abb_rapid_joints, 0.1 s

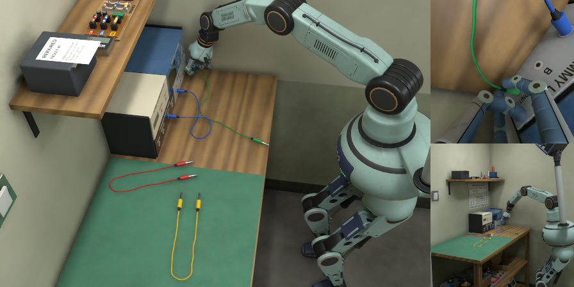R joints 46 65 55 25 39 -47, 520 -511 33, 34 -9 -94, 90 -25 35, 20, tips 0 28 102, 12 1 141, -13 1 140. Torso joints 278. Base. Camera 537 906 1211, -4 -66 -75, -100 9 -2
MoveAbsJ [46.3,64.9,54.7,25.2,39.5,-47.2], vmax, fine, tool0;
g_MoveTo 19.8;
Set_thumb [0.0,28.3,102.2];
Set_index [12.2,0.9,140.5];
Set_middle [-13.2,0.7,140.4];
Set_torso [278.1];
Set_base [0.0,0.0,0.0];

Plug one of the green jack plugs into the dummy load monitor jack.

MoveAbsJ [46.4,64.8,54.8,25.2,39.5,-47.1], vmax, fine, tool0;
g_MoveTo 34.0;
Set_thumb [0.0,28.2,102.3];
Set_index [24.2,8.4,141.2];
Set_middle [-25.8,8.2,140.6];
Set_base [0.2,-0.1,0.0];
